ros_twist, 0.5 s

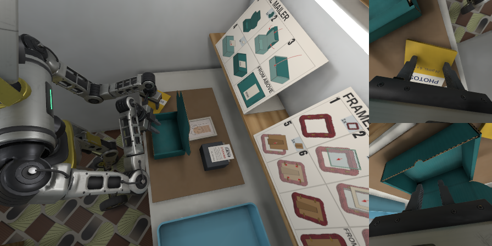R 412 -42 123, 50 -22 -84, 41 91 0, 34. L 435 153 36, 1 2 -100, -68 73 0, 60. Base. Camera 332 -405 865, 25 41 -88, 93 -36 10

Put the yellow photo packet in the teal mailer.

right_twist: {linear: {x: -0.003, y: 0.015, z: -0.001}, angular: {x: 0.01, y: 0.02, z: 0.00}}
right_gripper: {position: 0.034}
left_twist: {linear: {x: 0.072, y: 0.066, z: 0.035}, angular: {x: -0.01, y: -0.05, z: -0.94}}
left_gripper: {position: 0.052}
cmd_vel: {linear: {x: 0.000, y: 0.000}, angular: {z: 0.000}}
